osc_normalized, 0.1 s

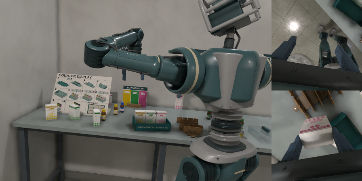R 416 -100 214, -1 0 -100, -66 75 1, 66. L 319 288 342, -1 -1 -100, 0 -100 1, 90. Base. Camera -531 684 482, 88 -43 -21, -42 -90 7

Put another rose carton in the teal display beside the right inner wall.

[0.023, 0.097, -0.003, 0.001, -0.005, -0.194, -0.17, 0.000, 0.000, 0.000, 0.000, 0.000, 0.000, -0.64, 0.000, 0.000, 0.000]
